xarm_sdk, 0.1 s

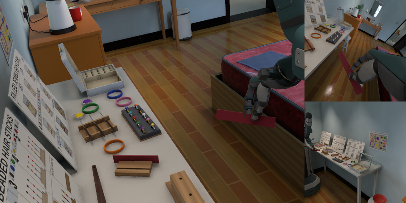R 375 93 149, 3 28 -96, 99 -17 -2, 0, tips 16 37 124, 21 59 125, 3 45 126. Base. Camera -251 524 615, 85 -23 -47, -33 -93 -14
arm.set_servo_cartesian([375.4, 92.7, 148.6, -178.6, -16.4, 79.8])
arm.set_gripper_position(0)
arm.move_thumb(15.9, 37.3, 123.9)
arm.move_index(21.0, 59.0, 125.4)
arm.move_middle(2.7, 44.7, 125.7)
base.move(0.0, 0.0, 0.0)

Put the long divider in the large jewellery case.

arm.set_servo_cartesian([375.7, 92.4, 148.5, -178.6, -16.4, 79.8])
arm.move_thumb(13.5, 51.8, 118.7)
arm.move_index(21.1, 56.2, 124.6)
arm.move_middle(5.6, 36.5, 120.4)
base.move(52.7, -0.6, -1.2)
